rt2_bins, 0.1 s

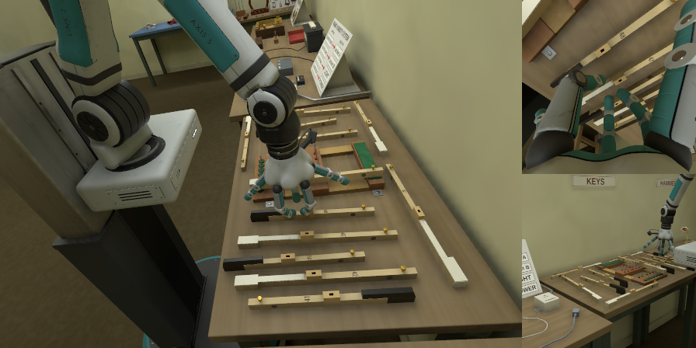R 425 -101 98, 7 1 -100, -2 -100 -1, 26, tips 0 -21 147, 112 -37 130, 12 17 146, -12 17 147, -112 -36 130. Base. Camera 426 -535 537, -12 78 -61, 98 1 -17

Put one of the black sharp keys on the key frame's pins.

0 123 111 126 128 131 128 213 128 128 128 128 128 128 128 128 128 128 128 128 128 128 128 128 128 128
